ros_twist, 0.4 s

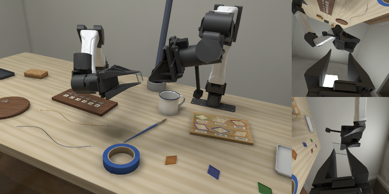R 450 77 230, -7 98 21, -10 -21 97, 32. L 449 137 249, 6 -96 -27, 99 9 -11, 52. Camera 1075 344 497, -84 -31 -44, -37 93 4

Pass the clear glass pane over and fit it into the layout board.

right_twist: {linear: {x: 0.000, y: 0.000, z: 0.000}, angular: {x: 0.00, y: 0.00, z: 0.00}}
right_gripper: {position: 0.029}
left_twist: {linear: {x: -0.005, y: -0.033, z: -0.010}, angular: {x: -0.05, y: 0.15, z: 0.03}}
left_gripper: {position: 0.052}
